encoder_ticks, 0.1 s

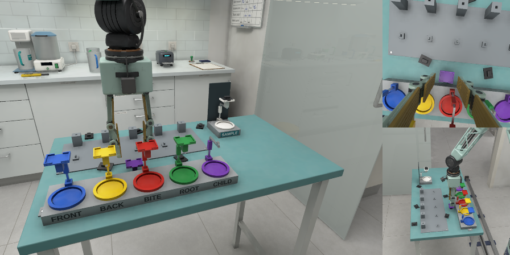R joints 44 26 124 0 31 -41, 461 -411 83, 0 0 -100, -4 -100 0, 64. Torso joints 72. Base. Camera -153 -353 411, 85 -33 -41, -35 -94 2
2545,2339,3459,2049,2398,1578,64,72,0,0,2048

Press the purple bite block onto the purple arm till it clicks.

2544,2359,3467,2049,2369,1579,64,72,0,0,2048
